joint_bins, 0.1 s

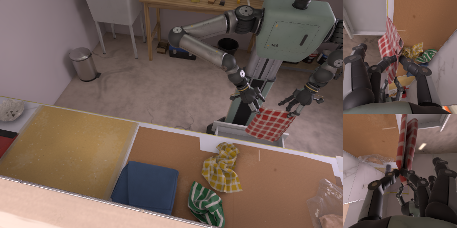R joints 76 65 -86 137 -45 -5 -21, 409 -75 1126, 17 66 -73, -99 12 -13, 0, tips 0 -9 146, 23 77 145, 0 8 148, -23 77 146. L joints 113 35 -110 140 -62 -14 15, 413 71 1142, 31 -25 -92, 95 9 29, 0, tips 0 6 144, 23 -77 145, 0 -11 147, -23 -84 143. Torso joints 893. Base. Camera 1171 -355 1979, -59 -13 -79, -23 97 1

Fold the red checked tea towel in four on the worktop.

128 128 128 128 128 128 128 0 128 128 128 128 128 128 128 128 128 128 128 128 128 129 128 128 128 128 127 0 128 128 128 128 128 128 128 128 128 128 128 128 128 128 144 128
